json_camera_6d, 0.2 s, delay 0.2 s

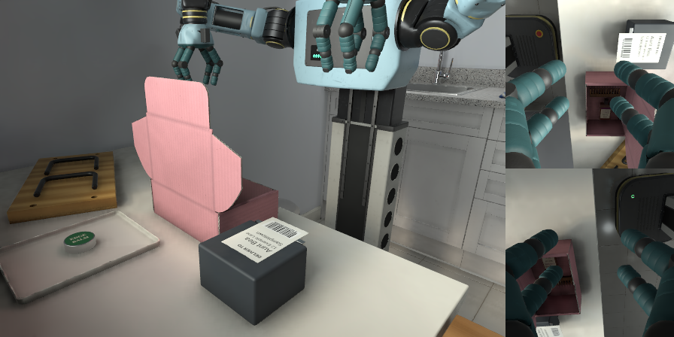R -140 -226 888, 0 94 34, 77 -22 60, 52, tips 19 -34 131, 19 34 131, -19 34 131, -19 -34 131. L 141 -155 500, 0 94 33, -72 23 -66, 39, tips 19 28 131, 19 -28 131, -19 -28 131, -19 28 131. Base. Camera 348, 0 -94 -33
{"right": {"position": [-0.140, -0.226, 0.888], "rotation": [-0.637, -0.259, 0.726, 0.771, -0.216, 0.600], "gripper": 0.052, "thumb": [0.019, -0.034, 0.131], "index": [0.019, 0.034, 0.131], "middle": [-0.019, 0.034, 0.131], "ring": [-0.019, -0.034, 0.131]}, "left": {"position": [0.141, -0.155, 0.500], "rotation": [0.698, 0.239, -0.675, -0.716, 0.228, -0.659], "gripper": 0.039, "thumb": [0.019, 0.028, 0.131], "index": [0.019, -0.028, 0.131], "middle": [-0.019, -0.028, 0.131], "ring": [-0.019, 0.028, 0.131]}, "base": [0.000, 0.000, 0.000]}

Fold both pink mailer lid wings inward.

{"right": {"position": [-0.141, -0.183, 0.903], "rotation": [-0.637, -0.259, 0.726, 0.771, -0.216, 0.600], "gripper": 0.052, "thumb": [0.019, -0.033, 0.131], "index": [0.019, 0.034, 0.131], "middle": [-0.019, 0.035, 0.131], "ring": [-0.019, -0.034, 0.131]}, "left": {"position": [0.141, -0.112, 0.516], "rotation": [0.697, 0.240, -0.676, -0.717, 0.228, -0.659], "gripper": 0.040, "thumb": [0.019, 0.028, 0.131], "index": [0.019, -0.028, 0.131], "middle": [-0.019, -0.028, 0.131], "ring": [-0.019, 0.028, 0.131]}, "base": [0.000, 0.000, -0.001]}
